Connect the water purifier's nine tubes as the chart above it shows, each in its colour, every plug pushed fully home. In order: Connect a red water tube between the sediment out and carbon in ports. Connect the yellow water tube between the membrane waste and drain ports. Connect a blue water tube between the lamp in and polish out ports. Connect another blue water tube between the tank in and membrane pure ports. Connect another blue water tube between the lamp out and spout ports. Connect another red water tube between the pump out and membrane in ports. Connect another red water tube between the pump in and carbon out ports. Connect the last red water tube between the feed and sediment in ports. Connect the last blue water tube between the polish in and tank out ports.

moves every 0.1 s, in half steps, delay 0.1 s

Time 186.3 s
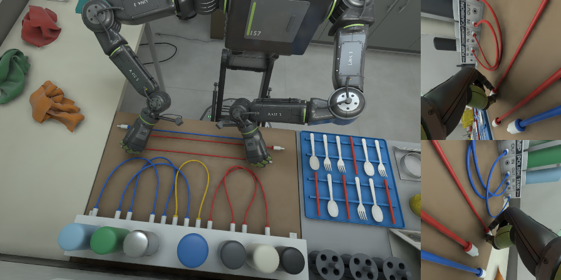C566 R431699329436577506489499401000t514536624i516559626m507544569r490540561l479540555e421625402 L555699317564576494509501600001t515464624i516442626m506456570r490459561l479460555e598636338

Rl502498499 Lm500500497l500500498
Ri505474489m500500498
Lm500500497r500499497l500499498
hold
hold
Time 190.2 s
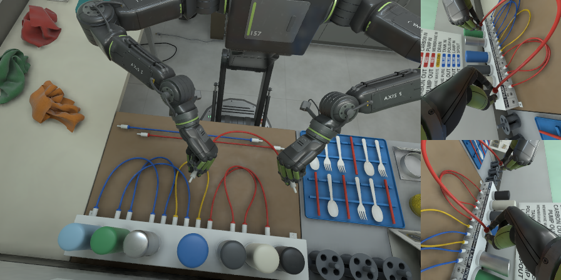C566 R496653292474578444591501459000t514537624i515560626m507544566r491540559l480538554e430611380 L562653287517578439597499525002t515464624i516442626m506454563r490457556l480462554e646600346

R577510457499458498500 L513508461501540502500
R561524456499464498500 L511522457501536502500
R546542452499472498500 L504538452499528503500
R526568443500484500500 L499566445498516501500
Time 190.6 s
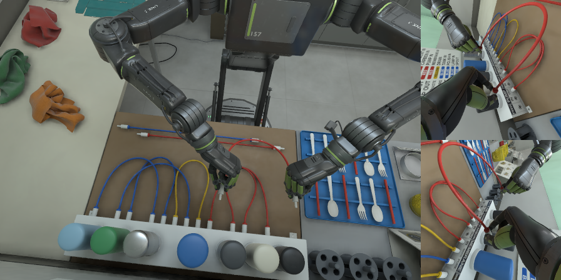C566 R513657282492578438599500488000t514537624i515560627m507544566r491540559l480538554e440612367 L564656277498578438600500497002t515464624i516442626m506454563r490457556l480462554e649601348

R510584447 L496584449
R500584458e535546475 L495584461
R497568475e527540483 L496568473498500501500
R499546487e518530492 L498548486
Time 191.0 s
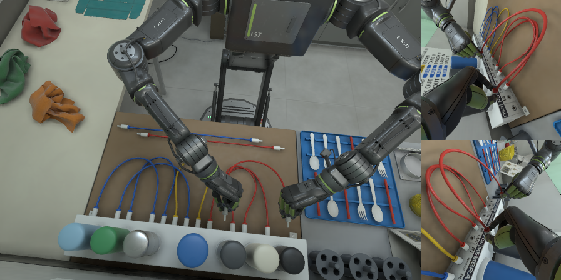C566 R515674271495579439600500492000t514537624i515560627m507544566r491540559l480538554e449622360 L564674266495579438600500492002t515464624i516442626m506454563r490457556l480462554e643615343

R500528496e513520494 L498526496
L501510502
hold
hold
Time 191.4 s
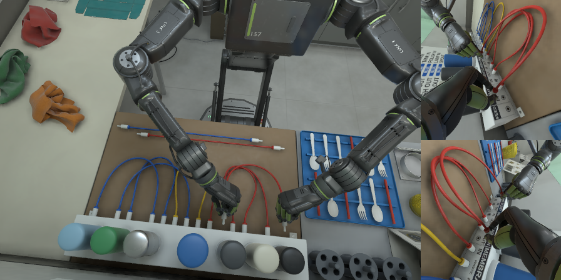C566 R515680269495578438600500492000t514537624i515560627m507544566r491540559l480538554e451626358 L564680264495578438600500493002t515464624i516442626m506454563r490457556l480462554e641620342

R499498503
hold
hold
R499498503 L497496504
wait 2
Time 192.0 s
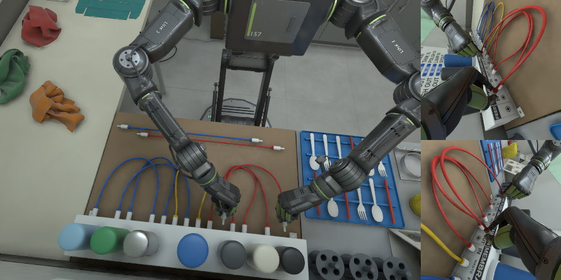C566 R515680269495578438600500492000t514537624i515560627m507544566r491540559l480538554e451626359 L563680264495578438600500493002t515464624i516442626m506454563r490457556l480462554e640620342

hold
hold
R501524502 L501524502
R500548500 L500548500
R500554500 L499554498500502500500
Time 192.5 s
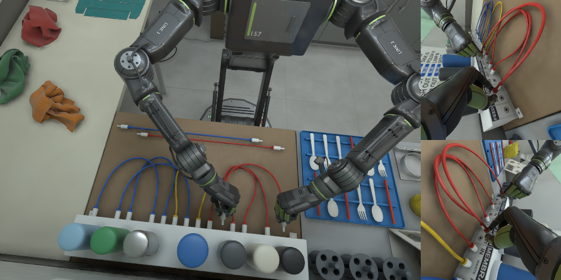C566 R515684269495578438600500492000t514537624i515560627m507544566r491540559l480538554e451627359 L563684264495578438600500492002t515464624i516442626m506454563r490457556l480462554e640622342

R499542498499502498500 L500544496
R500526496 L500528496
R499512494 L499512494
R498502492 L498502492
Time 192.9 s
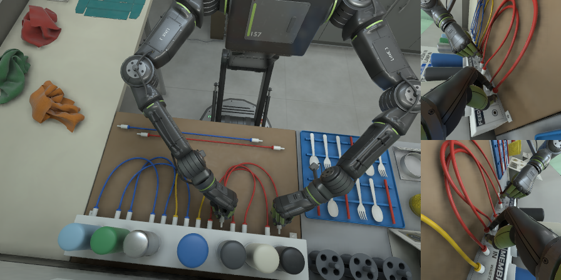C566 R514692267495578438600500491000t514537624i515560627m507544566r491540559l480538554e454633358 L563692263495578438600500491002t515464624i516442626m506454563r490457556l480462554e637630342

R500500491 L498498492
R500498491 L498496492
R499496494 L499496494
R500496496 L500498496497500499500
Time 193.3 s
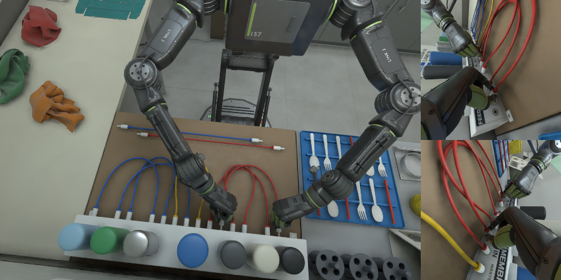C566 R514693265495578438600500491000t514537624i515560627m507544566r491540559l480538554e456635358 L563692261495578438600500491002t515464624i516442626m506454563r490457556l480462554e635632342

R501496497 L501498497
L500496500
hold
hold
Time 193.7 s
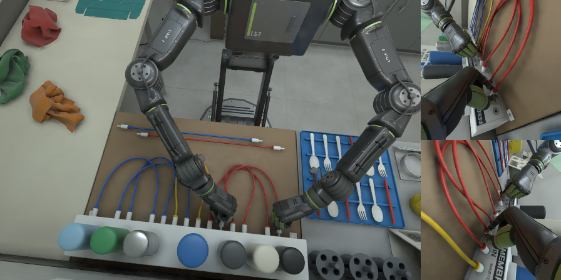C566 R514693264495578438600500491000t514537624i515560627m507544566r491540559l480538554e457635357 L563692260495578437600500491002t515464624i516442626m506454563r490457556l480462554e634632341

hold
R495500494501494502500 L506498493500506500500
R490500489501486502500 L509498487500514500500
R489498485500484500500 L509498482500516500500
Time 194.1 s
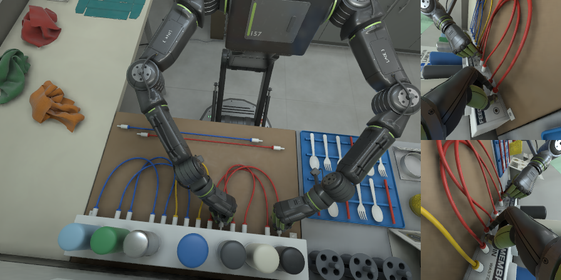C566 R514693264495579438600500493000t515537623i515560627m507544566r491540559l480538554e457636357 L563692259494578438599500490002t516464624i516442626m506454563r490457556l480462554e634633342

R491496480500486500500 L505496478500514500500
R492498477498488501500 L506496475497512499500
R490498478498488501500 L506494475497512499500
R490498474 L505496473
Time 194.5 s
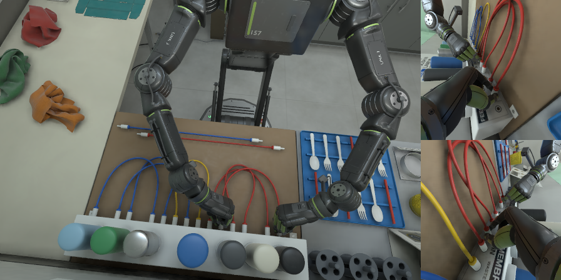C566 R513693262504579439600500506000t517538623i515561627m507544566r491540559l480538554e462639355 L563692257486578440597500476000t520463623i516441626m506454563r490457556l480462554e629637341

R491498471 L506498471
hold
L505502482
hold
